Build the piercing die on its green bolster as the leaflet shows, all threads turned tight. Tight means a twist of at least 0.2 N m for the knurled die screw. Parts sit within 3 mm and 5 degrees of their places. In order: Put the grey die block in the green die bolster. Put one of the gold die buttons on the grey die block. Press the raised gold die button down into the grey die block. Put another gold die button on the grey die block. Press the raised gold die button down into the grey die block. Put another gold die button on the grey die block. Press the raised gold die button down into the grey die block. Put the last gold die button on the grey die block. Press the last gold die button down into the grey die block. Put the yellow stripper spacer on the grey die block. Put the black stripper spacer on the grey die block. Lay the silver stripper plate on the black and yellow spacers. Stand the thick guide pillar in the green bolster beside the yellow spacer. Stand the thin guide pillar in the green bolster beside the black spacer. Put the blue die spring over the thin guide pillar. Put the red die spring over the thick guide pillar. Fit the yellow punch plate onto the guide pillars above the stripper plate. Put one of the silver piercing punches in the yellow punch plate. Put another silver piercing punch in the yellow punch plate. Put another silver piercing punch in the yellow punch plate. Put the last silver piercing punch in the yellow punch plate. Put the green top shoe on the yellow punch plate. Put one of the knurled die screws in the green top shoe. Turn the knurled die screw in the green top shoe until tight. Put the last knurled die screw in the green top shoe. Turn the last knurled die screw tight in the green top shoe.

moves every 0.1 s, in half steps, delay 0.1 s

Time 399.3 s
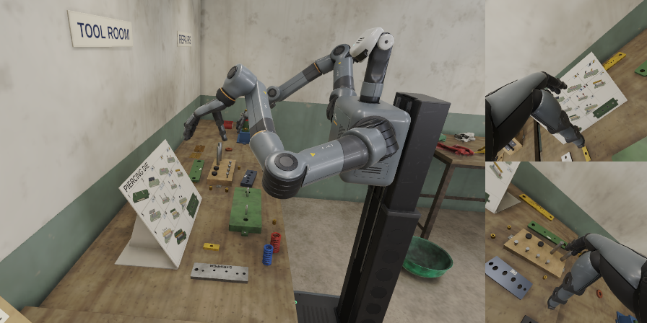C523 R515602602500600500400500508096t517487622i529606624m506607625r482607621e613507597 L474574482501600500600499490096t517513622i529394623m506393625r482393621e527570404

hold
R497502497
R490508485497496506500
R475520468493492513500e492524523
R464532451490492521500e485536533
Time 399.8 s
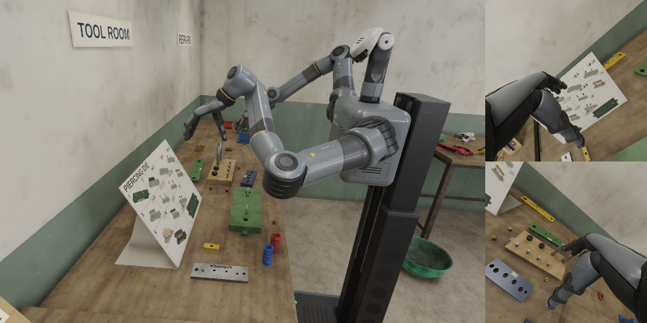C523 R513603600497600499400497506096t517487622i529606623m506607625r482607621e613508598 L474574482501600500600499490096t517513622i529394623m506393625r482393621e527570404

R458544443490496524500
R461554443493502524500e482572553
R471564447495508520500e484586554
R491576458500514508500e487594548
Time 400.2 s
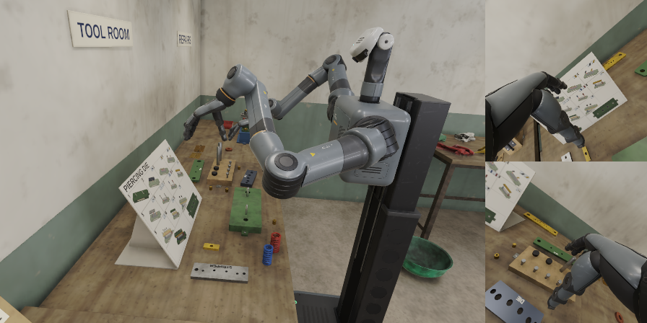C523 R504613588481598492402481506096t517487622i529606623m506607625r482607621e609519606 L474574482501600500600499490096t517513622i529394623m506393625r482393621e527570404

R512584464504518496500
R535590467505518483500
R549584469507514476500
R553570471507508473500
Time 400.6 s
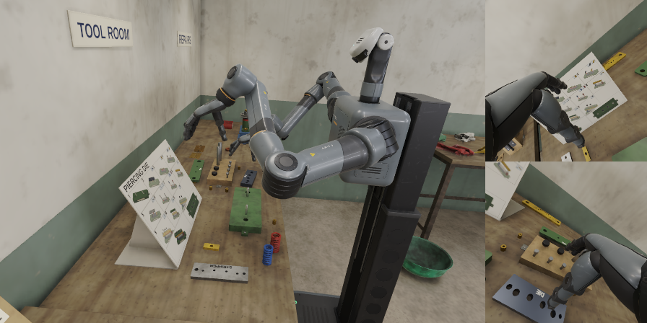C523 R507628581483599496403484516096t517487622i529606623m506607625r482607621e607539615 L474574482501600500600499490096t517513622i529394623m506393625r482393621e527570404

R546552475504504476500
R528528483503502486500e503530506
R510510493e503516503
Re501502501
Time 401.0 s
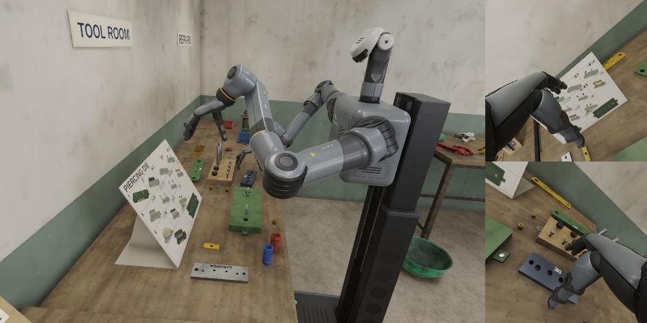C523 R516640577499600500402499520096t517487622i529606623m506607625r482607621e607549617 L474574482501600500600499490096t517513622i529394623m506393625r482393621e527570404

hold
R500498500
R500500500t500503501i500497501m500497500r500497500
R500508500t500508502i499492501m500491500r501491500
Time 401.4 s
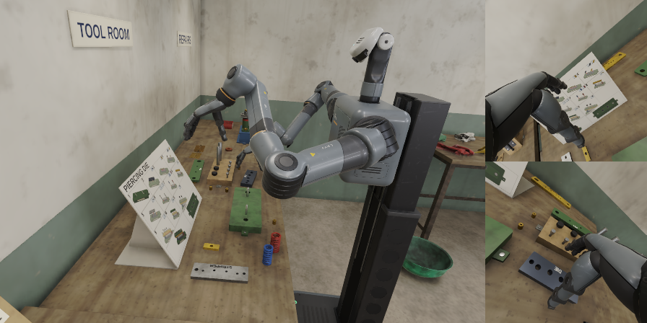C523 R516640577499600500402499520096t517487622i529606623m506607625r482607621e607550617 L474574482501600500600499490096t517513622i529394623m506393625r482393621e527570404

R500516500499500499500t500511502i499489501m500488500r501488500
R501524501t500508501i499489500m500488500r501488500
R500526500t500504500i500496500m500495500r500495500
R501526499t500503500i500497500m500496500r500497500
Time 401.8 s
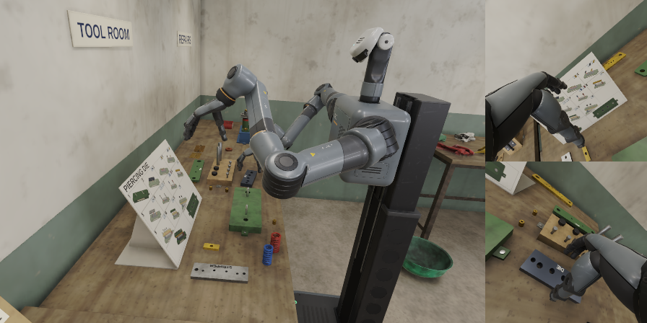C523 R517644577500600499402500520079t517498624i528593625m506594625r483593621e607553617 L474574482501600500600499490096t517513622i529394623m506393625r482393621e527570404

R501520499499498501500t500503500
Rt500501500i500499500m500499500
R500502500500500500500t500510501i500494501m500497500r500499500
Rt500501500i500499500m500499500
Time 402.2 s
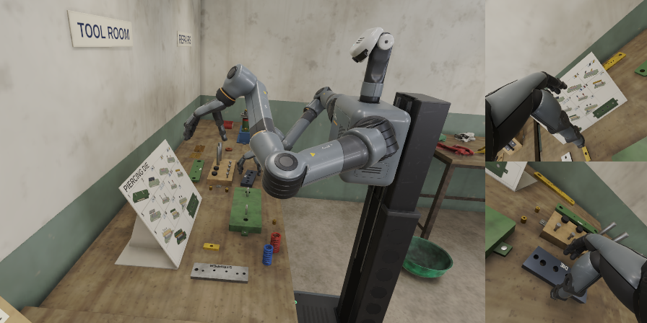C523 R517647577499600499402500519075t517500624i528592625m506592625r483592621e608557618 L474574482501600500600499490096t517513622i529394623m506393625r482393621e527570404

Rt500506500i500496500m500498500
R500502500t500497499i500502499m500501500
R500506500t500505500i500497500m500498500
R500512500t500497499i500503500m500501500
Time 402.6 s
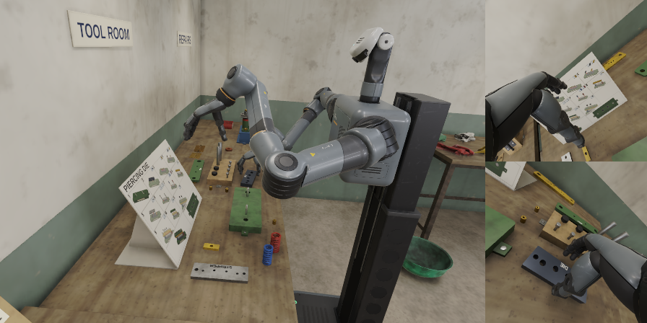C523 R516648577500600499402500520069t517504624i527589625m506591625r483592621e608558618 L474574482501600500600499490096t517513622i529394623m506393625r482393621e527570404

R499520501501500501500
R499528501
R500526500
R500520500
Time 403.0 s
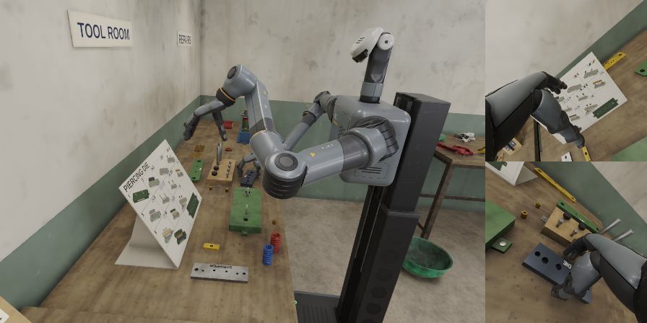C523 R516652577499600499402499520072t517503623i528591625m506591625r483592621e608562617 L474574482501600500600499490096t517513622i529394623m506393625r482393621e527570404

hold
hold
R500500500t500503500m500499500
Rt500507500i500496500m500495500r500495500
hold
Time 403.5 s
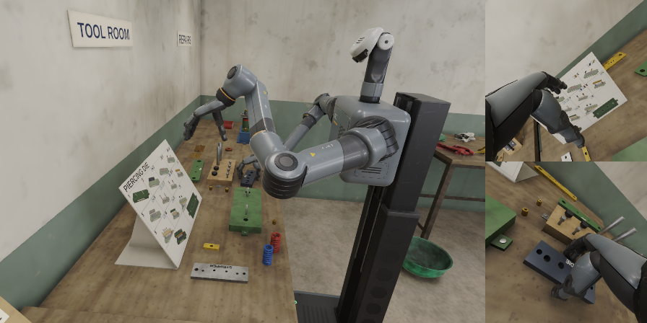C523 R516654577499600499402499520072t517503623i528591625m506591625r483592621e608565617 L474574482501600500600499490096t517513622i529394623m506393625r482393621e527570404

Rt500506500i500496500m500495500r500495500
Rt500506500i500496500m500495500r500495500
Ri500496500m500495500r500495500
Rt499500500i500496500m500495500r500495500
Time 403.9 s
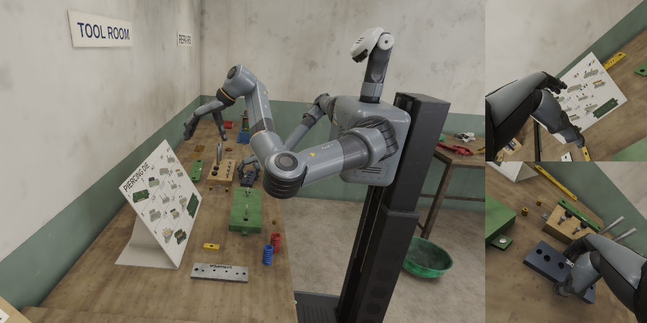C523 R516654577499600499402499520058t517510623i527586625m506584625r484585621e608565617 L474574482501600500600499490096t517513622i529394623m506393625r482393621e527570404

Rt500499500i500495500m500495500r500495500
R500500500i500495500m500495500r500495500
Ri500495500m500501500r500495500
Ri500495500m500501500r500501500
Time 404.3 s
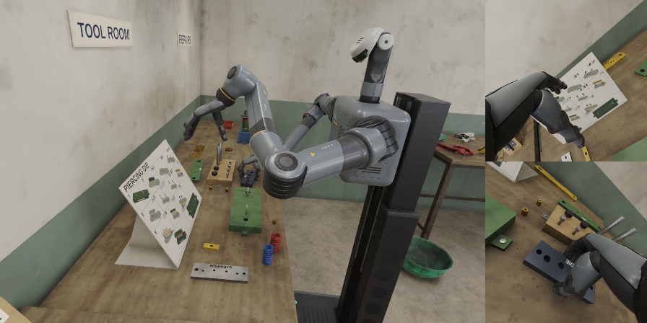C523 R516654577499600499402499520054t517509623i527580625m506580625r484580621e608565617 L474574482501600500600499490096t517513622i529394623m506393625r482393621e527570404

Rt500511500m500497499r500499500
Rt502529496i499487498m500491498r500496499
Rt503543489i498477495m500486497r500494499
Rt504545486i498474493m500485496r501492499
R500492500t504545485i498473493m500484496
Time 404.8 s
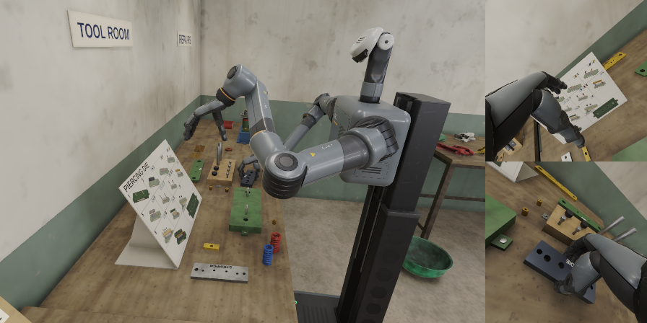C523 R516654577499600499402499520050t517513624i526579625m506580624r484580621e608565617 L474574482501600500600499490096t517513622i529394623m506393625r482393621e527570404

R500480500
R497464497500498500500
R491444492501492501500
R487438485501480501500
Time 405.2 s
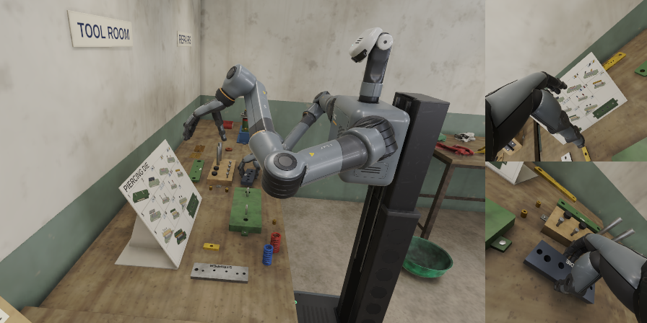C523 R516651577500600499402500519049t517513624i526579625m506579625r485579621e608562617 L474574482501600500600499490096t517513622i529394623m506393625r482393621e527570404

R481436479501470501500
R478446476500466500500
R477454475500464500500
R478458473501462501500
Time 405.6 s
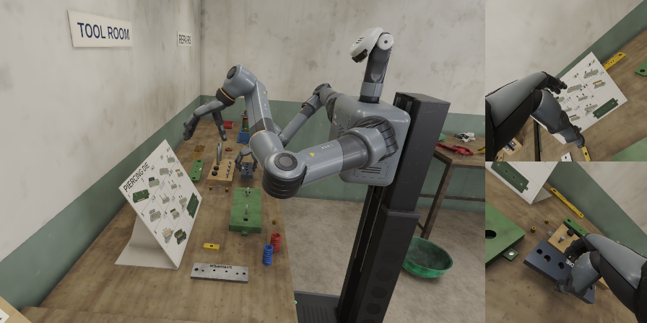C523 R512640572500600499400500497049t517513624i526579625m506579625r485579621e606553617 L474574482501600500600499490096t517513622i529394623m506393625r482393621e527570404

R477456475501462501500
R477456472500462500500
R478458473500462500500
R477458475501462501500
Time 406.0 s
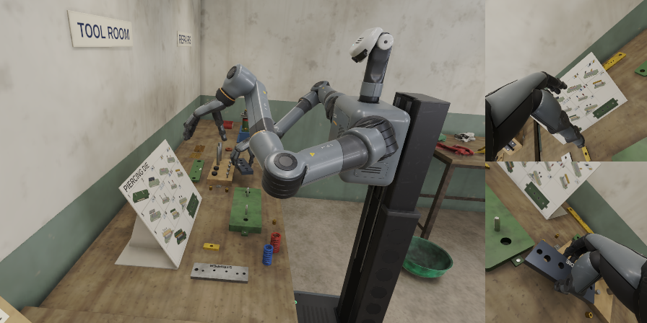C523 R507633567500600499405500469049t517513624i526579625m506579625r485579621e603550617 L474574482501600500600499490096t517513622i529394623m506393625r482393621e527570404

R477458475501464501500
R478458473501462501500
R478456473501462501500
R477456475500462500500
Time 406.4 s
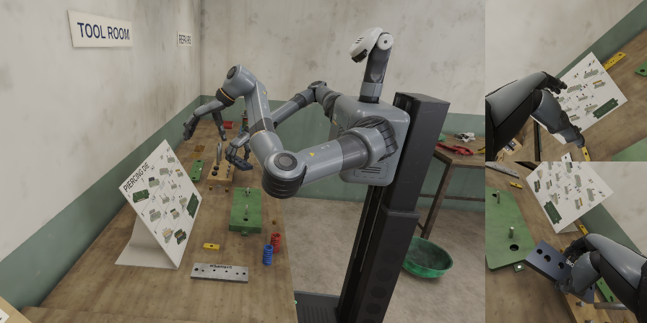C523 R502626562499600500417499444049t517513624i526579625m506579625r485579621e598550617 L474574482501600500600499490096t517513622i529394623m506393625r482393621e527570404

R478458473500462500500
R478458473501462501500
R478456473501462501500
R478456473499462501500
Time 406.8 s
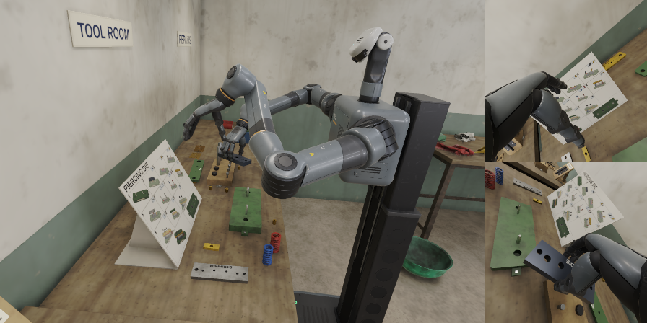C523 R497619557500600500436500423049t517513624i526579625m506579625r485579621e590553616 L474574482501600500600499490096t517513622i529394623m506393625r482393621e527570404

R478456473499462501500
R480458475501462501500
R478456473501462501500
R478458473500462500500t505545485
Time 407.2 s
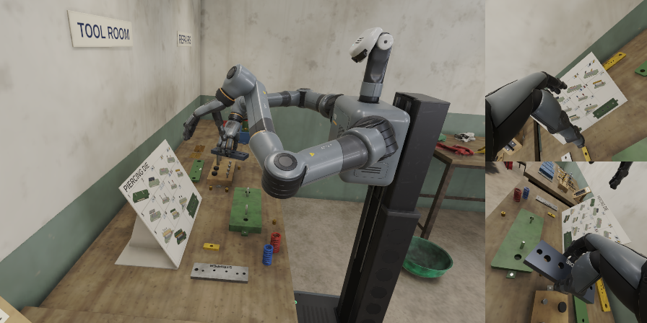C523 R493612552499600499457499410049t517513624i526579625m506579625r485579621e581558614 L474574482501600500600499490096t517513622i529394623m506393625r482393621e527570404

R478456473500464500500e446508478
R478458473501464501500e446504475
R481460473501462501500e444506471
R488470472500462500500e450508471
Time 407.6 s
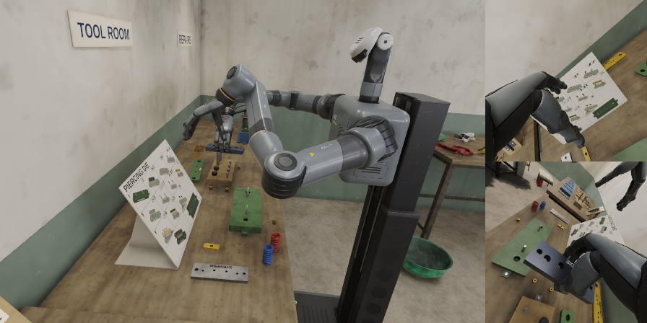C523 R487604546499600500487500401049t517513624i526579625m506579625r485579621e569561609 L474575482501600500600499490096t517513622i529394623m506393625r482393621e527570404

R498482470500464500500e459506474
R511498469501464501500e469508478
R521508467500462503500e474510481
R526514467499462501500e478514482
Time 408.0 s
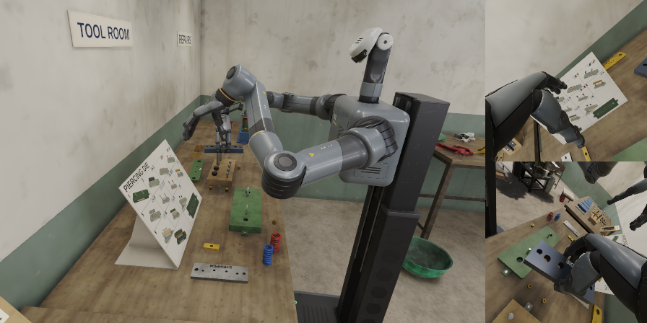C523 R487603540499600500515500401049t517513624i526579625m506579625r485579621e559564603 L474574482501600500600499490096t517513622i529394623m506393625r482393621e527570404

R528516468500462500500e483516483
R526518467501462501500e480514481
R526518467501464501500e480512481
R526518467500464500500e478510479
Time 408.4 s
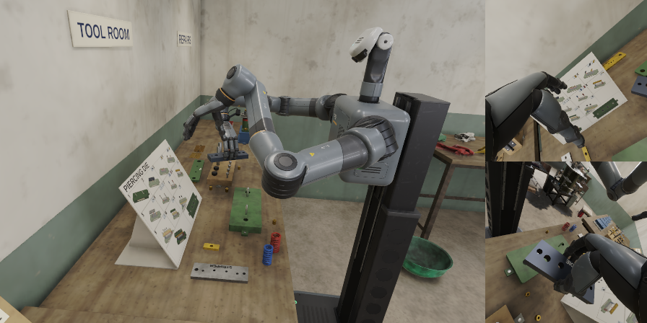C523 R492609533499600500543500409049t517513624i526579625m506579625r485579621e555567599 L474574482501600500600499490096t517513622i529394623m506393625r482393621e527570404

R526516467500462500500e480514478
R528518466499462501500e478512476
R526518467499464501500e478508476
R526518467500462500500
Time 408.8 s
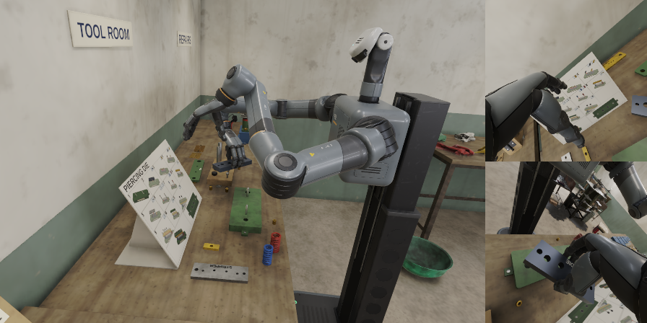C523 R498614526499600499566500425049t517513624i526579625m506579625r485579621e551570594 L474574482501600500600499490096t517513622i529394623m506393625r482393621e527570404

R526516467500462500500
R528516466500464500500
R526516467500464503500
R526518467500462503500
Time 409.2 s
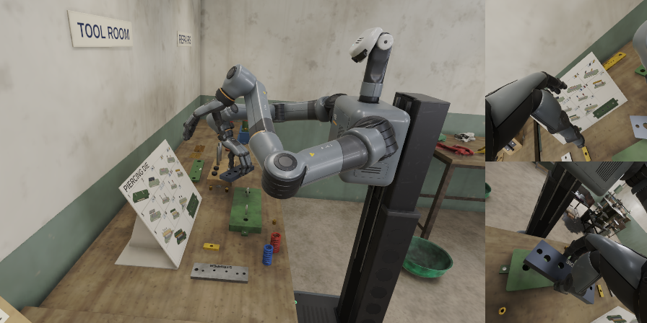C523 R503620519500600499584500446049t517513624i526579625m506579625r485579621e546573588 L474574482501600500600499490096t517513622i529394623m506393625r482393621e527570404

R526518467500462500500
R526518467500462500500e480508466
R526516467500462500500e478490471
R525518468500464500500e478482473
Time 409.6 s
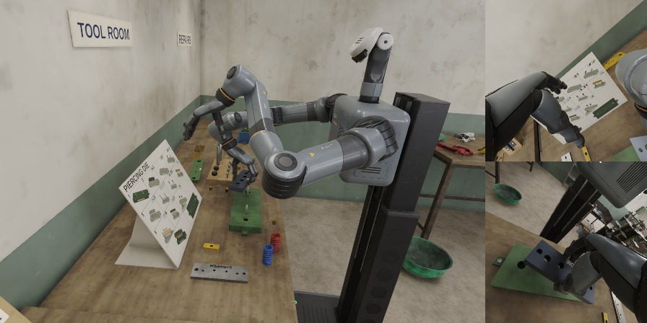C523 R508626512500600499596500472049t517513624i526579625m506579625r485579621e543576581 L474574482501600500600499490096t517513622i529394623m506393625r482393621e527570404

R524518470499468501500e480488472
R519518477499476501500e484492476
R513516487500484500500e487490482
R506508494500492500500e493488493
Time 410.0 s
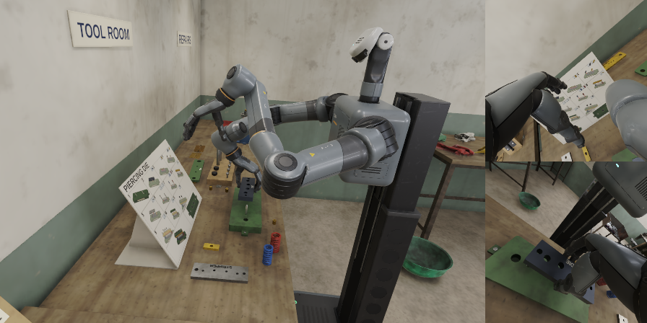C523 R512631507499600499600501492049t517513624i526579625m506579625r485579621e539574576 L474574482501600500600499490096t517513622i529394623m506393625r482393621e527570404

R504500499e497496497
Re500496503
R503492500
hold
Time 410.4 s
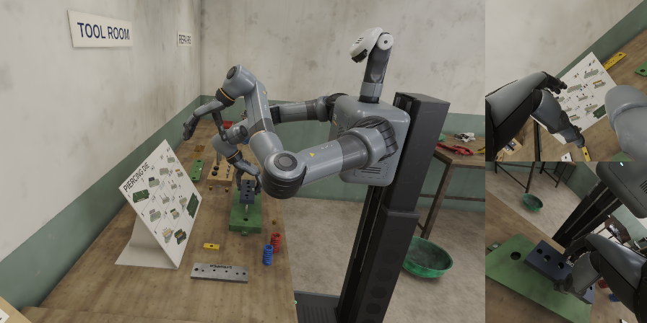C523 R513633506500600500600500495049t517513624i526579625m506579625r485579621e538573574 L474575482501600500600499490096t517513622i529394623m506393625r482393621e527570404

R501494501499500501500
R501498501497498503500
R503502503496498501500
R503504503
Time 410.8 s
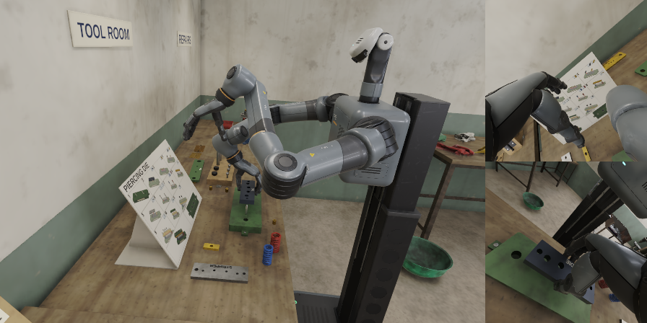C523 R513634506499600498600501496049t517513624i526579625m506579625r485579621e538573575 L474574482501600500600499490096t517513622i529394623m506393625r482393621e527570404

R501504501
R503502500
R503502500
R501500499
